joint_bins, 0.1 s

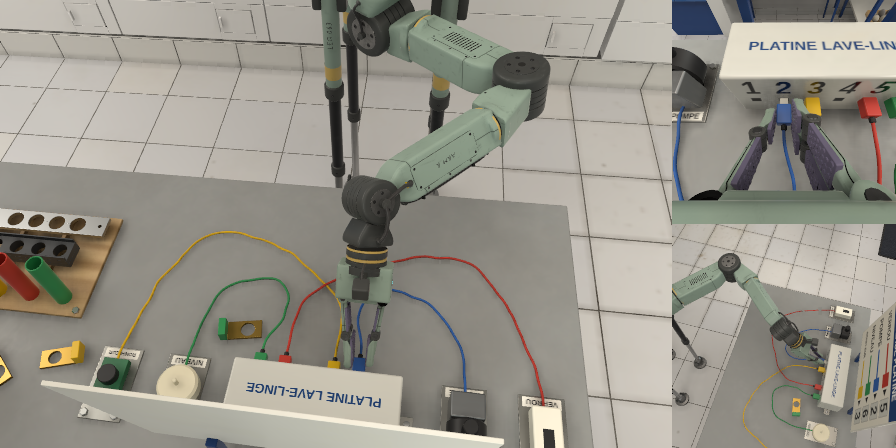R joints -56 98 88 98 116 61 -54, 917 64 61, 70 3 -71, 4 -100 -1, 19. Torso joints 618. Camera 1277 138 928, -56 -15 -81, -18 98 -5

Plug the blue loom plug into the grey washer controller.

129 128 128 126 128 127 129 0 128
